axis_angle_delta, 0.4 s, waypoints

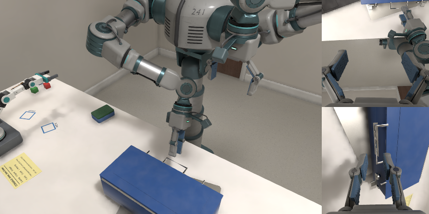R 356 185 144, 44 18 -88, 89 7 46, 29. L 322 319 447, 0 0 -100, 0 -100 0, 96. Camera 838 530 795, -60 -51 -62, -65 76 0

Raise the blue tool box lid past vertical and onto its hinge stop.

right position: 1.5 0.7 -2.6; rotation: 0.54 -0.70 0.47 6.5; gripper: 0.0
left position: 0.0 0.0 0.0
